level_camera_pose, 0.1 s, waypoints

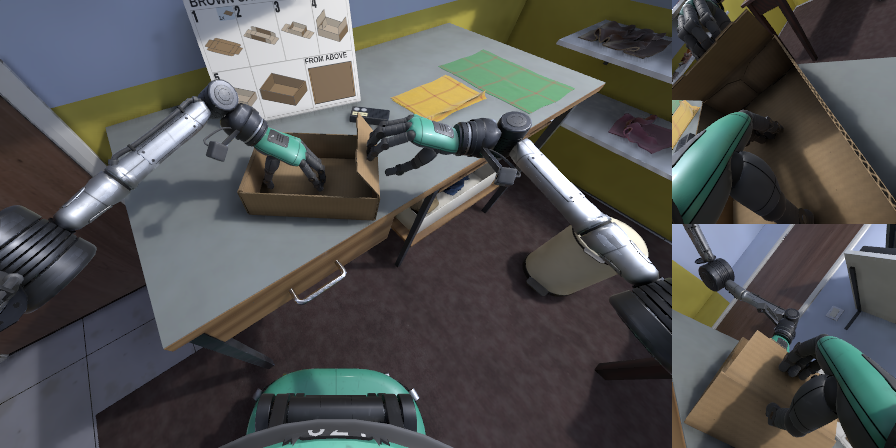R 95 338 378, -71 70 4, -70 -71 3, 44, tips 16 22 124, 21 80 126, 4 81 125, -13 84 122, -26 83 111. L -96 422 399, 3 100 1, -100 3 4, 96, tips 16 10 122, 21 -106 124, 4 -106 125, -13 -107 121, -28 -104 102. Base. Head 0 44. Camera 1217, 0 83 56, 100 0 0
R524585344429570504430429503044t500500500i500500500m500500500r500500500l500500500 L476606350503600501400503504096t500500500i500500500m500500500r500500500l500500500 B500500500 E500500

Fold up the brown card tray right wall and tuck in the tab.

R520587345439579504421438504056t499488501i501502500m500501501r500498500l499503498 L476607350503600501400503504096t502498500i500499499m500504502l500501501 E498500
